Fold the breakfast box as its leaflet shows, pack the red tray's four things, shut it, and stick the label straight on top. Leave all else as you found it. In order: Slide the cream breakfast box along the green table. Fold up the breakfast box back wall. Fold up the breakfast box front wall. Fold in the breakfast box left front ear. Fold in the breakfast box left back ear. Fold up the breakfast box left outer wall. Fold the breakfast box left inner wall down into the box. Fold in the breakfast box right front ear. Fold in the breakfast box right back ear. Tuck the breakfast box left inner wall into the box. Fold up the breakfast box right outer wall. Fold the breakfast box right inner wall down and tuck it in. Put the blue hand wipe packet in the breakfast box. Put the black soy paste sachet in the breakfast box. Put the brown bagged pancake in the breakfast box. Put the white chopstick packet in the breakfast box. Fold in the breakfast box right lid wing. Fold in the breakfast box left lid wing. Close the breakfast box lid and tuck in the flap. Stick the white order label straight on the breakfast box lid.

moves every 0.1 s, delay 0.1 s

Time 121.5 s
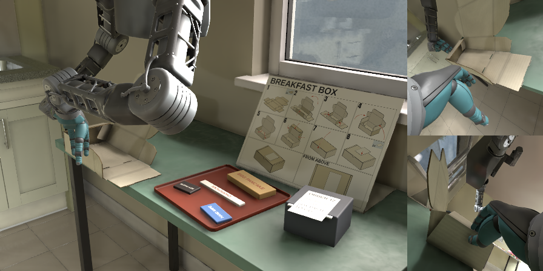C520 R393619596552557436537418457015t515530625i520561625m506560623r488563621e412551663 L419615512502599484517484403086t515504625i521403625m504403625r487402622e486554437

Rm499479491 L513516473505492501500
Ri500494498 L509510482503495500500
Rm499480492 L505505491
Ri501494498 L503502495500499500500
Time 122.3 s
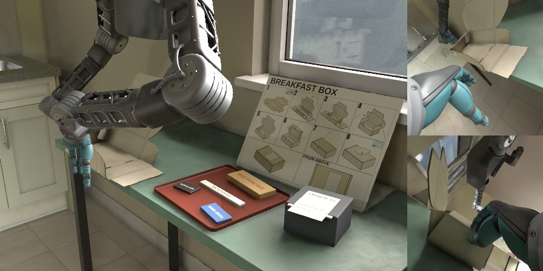C520 R393619596552557436538418457017t515530625i522562625m509562626r488563621e412551663 L424622500502600493531493405086t515504625i521403625m504403625r487402622e499547432

hold
Ri499494499m497480491 L503500499
R507513497
Ri499494498m498480490
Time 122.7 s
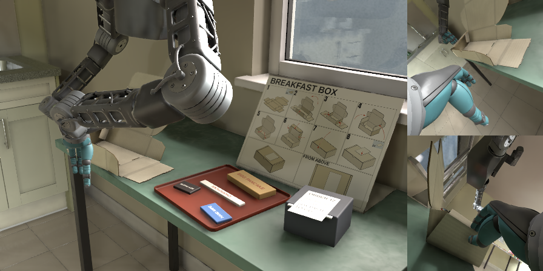C520 R393619596553557437538418458018t515530625i522563626m507563626r488563621e412551662 L424622500502600493531492405086t515504625i521403625m504403625r487402622e499547432

hold
R502512498
R503512498m500478489 Lt505497500i500497500m500499500
Ri499492498m500477489 Lt532478500i501485495m500491500r500496500
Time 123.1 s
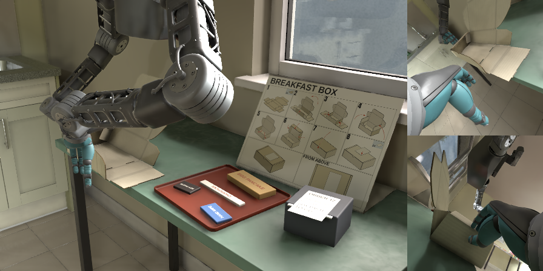C520 R394620596553557437538418458020t515530625i521565626m505566627r488563621e412552662 L425622500503600493531492405086t515504625i521403625m504403625r487402622e499547432

Ri500491497m501476488 Lt554451487i503472488m500474497r499485497
Ri500491497 Lt551427468i505464479m500459488r497467487
Rm501475488 Lt517419454i505469477m500457479r496462480
Ri499491498 Lt486437461m500472481r497476486
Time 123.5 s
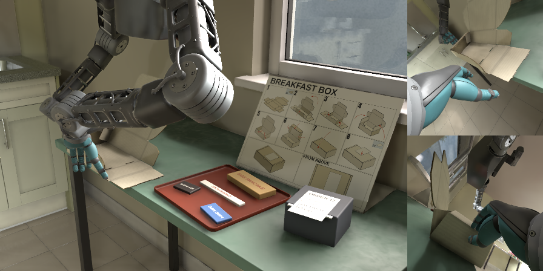C520 R394620595552556436537417458019t515530625i522564625m507566626r488563621e413552662 L425622500503600493531492405069t570459614i524374613m504376622r486385618e499547432

Li501493492m500487488r498489491
Rm498474487 Lt488490494m500495495r499493493
Lt494497499
L506504500499499500500
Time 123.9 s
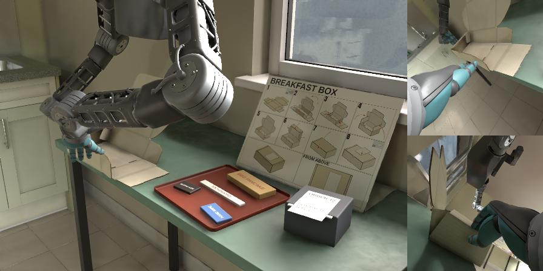C520 R394620595553557437537418457019t515530625i521563625m507566626r488563621e413552662 L425622500503600493531492405031t558398575i527357597m504346602r483357600e499547432

R504512499m499473486 L514511500498497499500
L525518501497495499500m501500499
Rm500472485 L533523502496494499500
L534521504496494499500m501500500
